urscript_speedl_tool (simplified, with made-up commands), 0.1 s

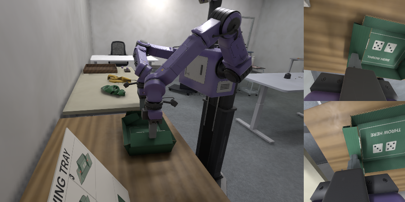R -37 394 890, -1 100 0, 20 1 -98, 0. L 18 395 627, 0 100 -1, -20 1 98, 0. Base. Camera 495, 1 36 93, 100 -4 0

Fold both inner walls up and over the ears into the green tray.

right: speedl(in_tool([0.001, 0.003, 0.002, 0.00, 0.00, 0.00]), a=5)
right: rq_move(255)
left: speedl(in_tool([0.000, 0.000, 0.000, 0.00, 0.00, 0.00]), a=5)
left: rq_move(255)
set_base([0.000, 0.000, 0.00])
